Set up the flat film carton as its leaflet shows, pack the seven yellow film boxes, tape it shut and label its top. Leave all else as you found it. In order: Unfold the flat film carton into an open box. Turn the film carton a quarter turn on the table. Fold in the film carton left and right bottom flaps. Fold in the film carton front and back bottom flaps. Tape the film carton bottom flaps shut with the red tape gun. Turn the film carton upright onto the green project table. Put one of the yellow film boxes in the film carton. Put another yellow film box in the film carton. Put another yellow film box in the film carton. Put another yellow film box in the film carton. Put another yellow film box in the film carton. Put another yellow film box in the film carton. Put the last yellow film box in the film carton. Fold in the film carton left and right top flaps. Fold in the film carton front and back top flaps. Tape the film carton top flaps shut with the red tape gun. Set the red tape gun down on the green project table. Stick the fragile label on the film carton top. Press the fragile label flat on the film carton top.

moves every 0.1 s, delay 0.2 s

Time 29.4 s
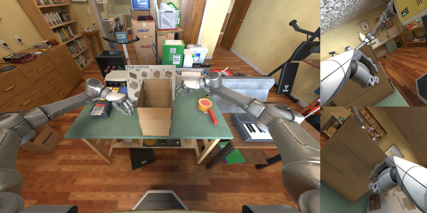C546 R532616396459589518409459497010t516538634i525564635m507564635r488564631e610578313 L453616348537589475410541514010t516462634i525436636m507436635r489435631e368576295 E500546

R489471539 L510472458
R481473535 L518473462
R473477528 L526476469
R462483517 L538482480
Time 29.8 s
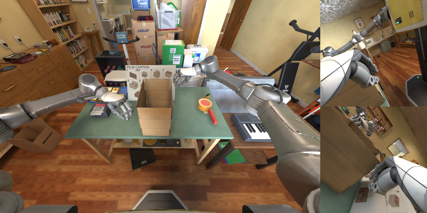C546 R529605412466592520406466497010t516538634i525564635m507564635r488564631e594568325 L457606331532591472408537516010t516462634i525436636m507436635r489435631e362569290 E500546

R453489507 L547488489
R449494502 L552492495
R450496500 L552495496
R460497499 L542497497e526510525
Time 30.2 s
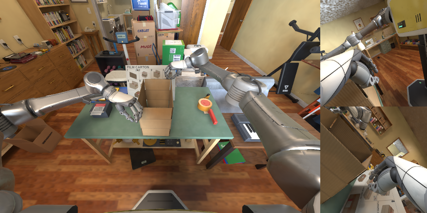C546 R511600417466592520406466497010t516538634i525564635m507564635r488564631e577564330 L474601326532590471409537516010t516462634i525436636m507436635r489435631e368569297 E500546

R472498497 L529498497
R487499497 L515498498
R496499497
L502499499
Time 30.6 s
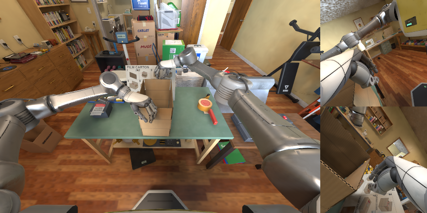C546 R498600418467592521406467497010t516538634i525564635m507564635r488564631e569564332 L486600325532590471409537516010t516462634i525436636m507436635r489435631e375571304 E500546

hold
hold
hold
R501499496
hold
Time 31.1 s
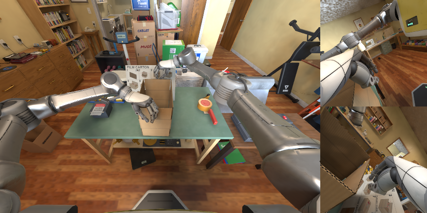C546 R498600418466592521406466497010t516538634i525564635m507564635r488564631e568564332 L487600325532590471409538516010t516462634i525436636m507436635r489435631e375571304 E500546

R501499496
hold
hold
hold
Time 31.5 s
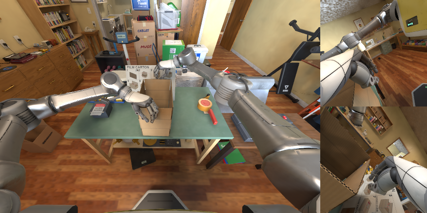C546 R498600417466592521406466497010t516538634i525564635m507564635r488564631e569564331 L487600325532590471409538516010t516462634i525436636m507436635r489435631e375571304 E500546

R501498490 L502498503
R500497481 L503498509
R501497471498499500500 L504498520502500500500
R501498464496499499500 L504499529504500501500
R500502462494500496500 L503502534507500505500
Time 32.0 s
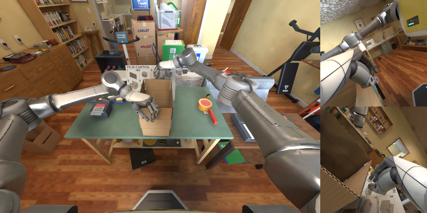C546 R498599413467592521406467497010t516538634i525564635m507564635r488564631e579564330 L487600328533590472409538516010t516462634i525436636m507436635r489435631e377571306 E500546

R498506463492501492500 L503507534510501509500
R496512465490501487500 L503514532512501513500
R496518468490501484500 L503519529513501516500r500502500
R496525474491501482500 L503526523513500517500
